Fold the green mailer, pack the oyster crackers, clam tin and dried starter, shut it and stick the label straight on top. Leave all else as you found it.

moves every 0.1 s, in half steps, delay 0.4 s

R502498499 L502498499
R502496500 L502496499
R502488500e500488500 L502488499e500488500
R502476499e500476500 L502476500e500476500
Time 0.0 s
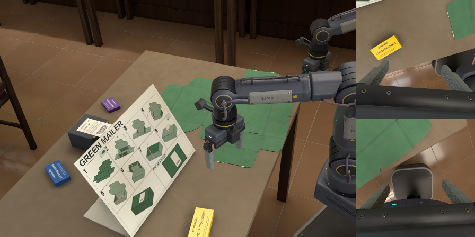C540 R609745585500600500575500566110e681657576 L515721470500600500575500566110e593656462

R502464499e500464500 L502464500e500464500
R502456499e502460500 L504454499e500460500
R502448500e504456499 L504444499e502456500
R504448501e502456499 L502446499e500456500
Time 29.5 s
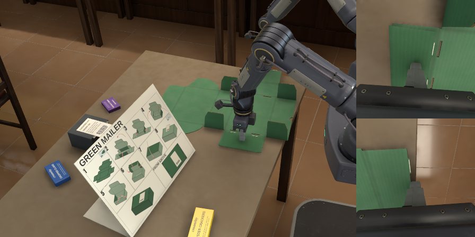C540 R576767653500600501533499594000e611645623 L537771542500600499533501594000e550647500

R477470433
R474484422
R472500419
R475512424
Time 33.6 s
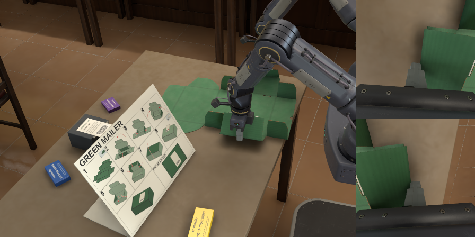C540 R568760632500600501533499594000e607635612 L534760532500600499533501595000e552638489

R486484455 L516484543
R487490460 L514490536
R492494473 L510496525
R503502505 L499502494e492506492
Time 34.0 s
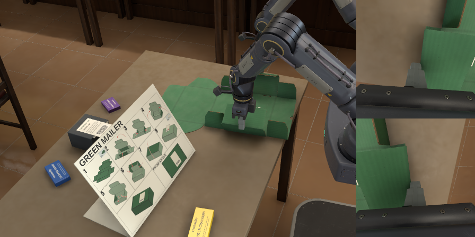C540 R566753624500600501533499594000e608629607 L536753539500600499533501595000e555635491

R515506539 L489506460
R525492566 L477496433
R528466573 L475474424
R520428546 L485436445
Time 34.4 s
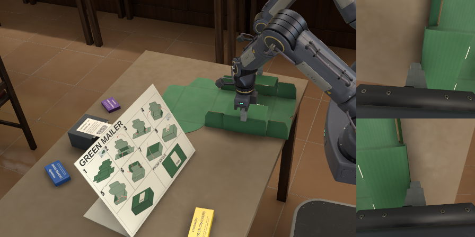C540 R563750617500600501533499595000e607627603 L538751546500600499533501594000e557635495

R506404510500496500510 L497410479500502500510
R494420476500482502500 L514418503500514500509
R487452460500470502520 L522444510500526500516
R483480453498462501500 L529474509498536500500
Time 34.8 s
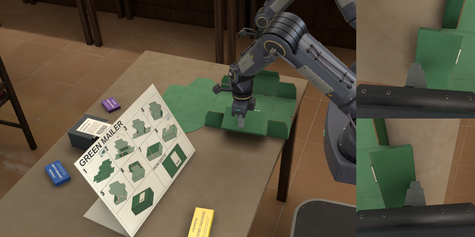C540 R567749629500600500533500594000e612628608 L534749535500600500533500595000e555633486

R482494455497462503530 L529492507498538501518
R483498453499460504500 L533500508500538502500
R487498454499460504513 L531500508500536500509
R487498454497460503500 L532500506500538500500
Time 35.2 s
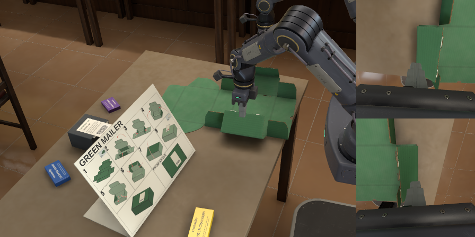C540 R567733626499600500522500598000e620621604 L536734533500600500542500591006e561625478

R485500453497460503510 L530500505500538500508
R485500453499462504500 L531500508500538500500
R485498453499462504510 L529500507500538502509
R485498453497462503500 L531500508500538502500
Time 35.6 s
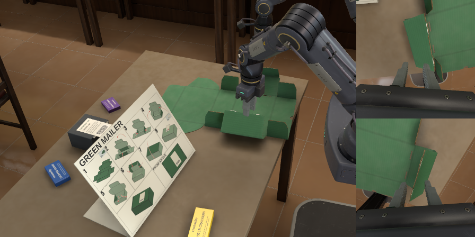C540 R563733617497600498493502600041e620620604 L542733535499600499564501576033e562624479

R487498454497462503510 L531498508500536500508e494504501
R487498454499460504500 L531500508500538500500e494506501
R485498453499460504510 L530500505500538500508e495506503
R485498453497462503500 L531500508500536500500
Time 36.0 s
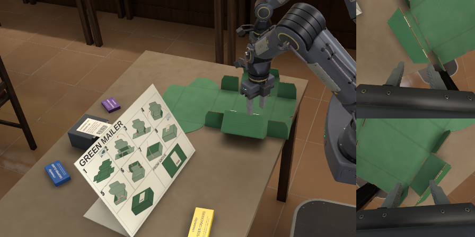C540 R560733608495600496465502594061e619620603 L548733537498600499583502555050e562624479

R485498453497460503510 L531500508500538502509
R486500455499462504500 L532500506500538502500
R486498455499462504510 L532500506500538500508
R487498454497460503500 L531500508500538500500
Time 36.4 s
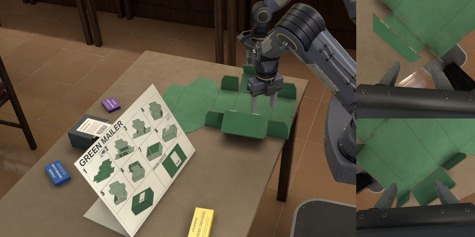C540 R556733598495600493440502580081e617621603 L554733539498600500595502531066e562624479

R485502453497460503508 L531500508500538500508
R485522451497464505500 L531500508500538502500
R485544451494468507500 L529506507500536502504
R488574458490480506500 L525536506500528500500
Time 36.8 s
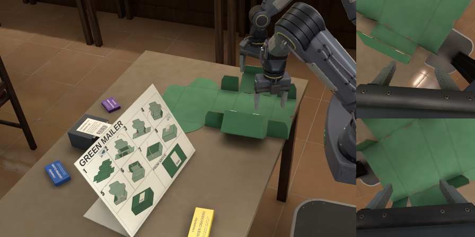C540 R553733589495599490420502560101e615622603 L561734541497600500600503504083e562624480

R491592471488492505500 L517566504500520500500
R495590480489498503500 L510574500
R497568485491500504500 L504562499500504500500
R500534492 L501534496
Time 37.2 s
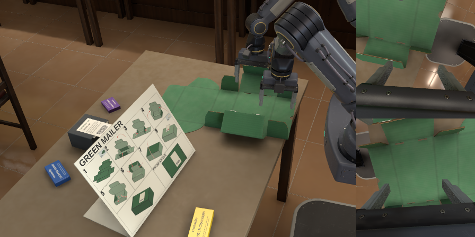C540 R550737579495599486407500536109e609626604 L567734542496600501597504476095e562625483

R501512496
hold
hold
hold
